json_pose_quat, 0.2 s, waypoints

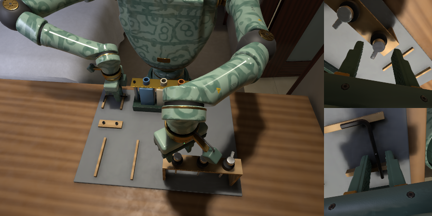R 357 -152 28, -1 1 -100, -100 -9 1, 25. L 634 118 189, 0 0 -100, 61 -79 -1, 46. Base. Camera 853 119 695, -57 -11 -82, -17 99 -1
{"right": {"position": [0.357, -0.152, 0.028], "rotation": [0.001, 0.738, -0.675, -0.006], "gripper": 0.025}, "left": {"position": [0.634, 0.118, 0.189], "rotation": [0.002, -0.946, -0.324, 0.001], "gripper": 0.046}, "base": [0.000, 0.000, 0.000]}

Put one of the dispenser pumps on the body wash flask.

{"right": {"position": [0.358, -0.152, 0.036], "rotation": [0.001, 0.736, -0.677, -0.002]}, "left": {"position": [0.634, 0.118, 0.180], "rotation": [0.000, -0.946, -0.323, 0.003]}}
